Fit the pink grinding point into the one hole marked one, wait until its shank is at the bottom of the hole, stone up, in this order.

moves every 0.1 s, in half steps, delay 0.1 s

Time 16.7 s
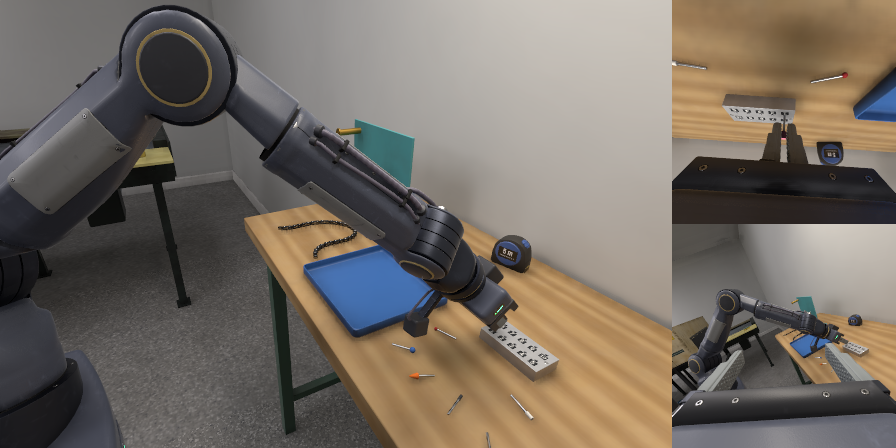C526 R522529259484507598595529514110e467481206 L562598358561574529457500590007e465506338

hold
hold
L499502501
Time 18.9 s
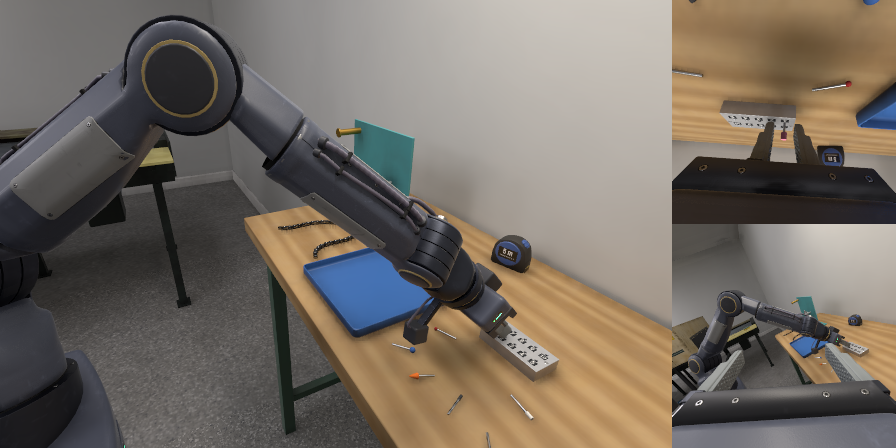C526 R522529259484507598595529514110e467481206 L562600358561574528457500590026e466507337

L489482497
L479466492
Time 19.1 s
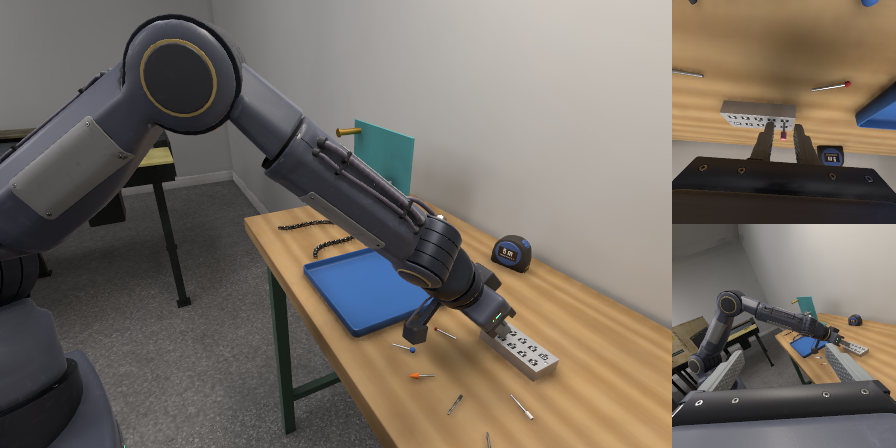C526 R522529259484507598595529514110e467481206 L562600358561574528457500590026e465506336

L469448488
L464436485
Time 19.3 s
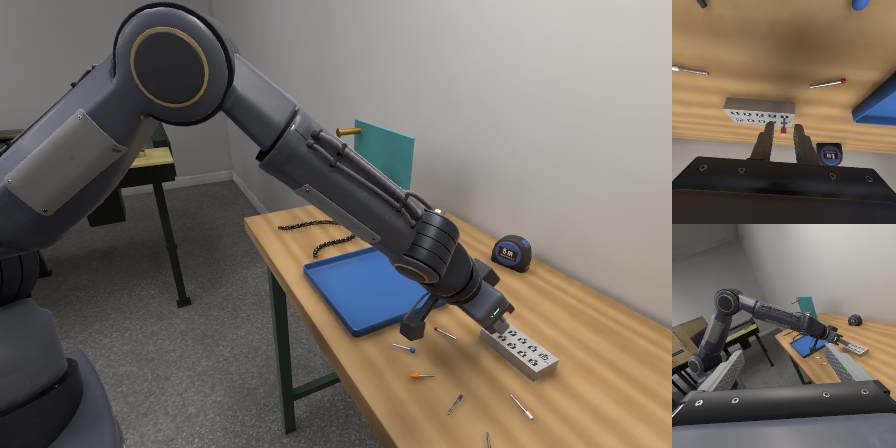C526 R522529259484507598595529514110e467481206 L561597358561574528457501590026e464504336

L461432485
L464432485
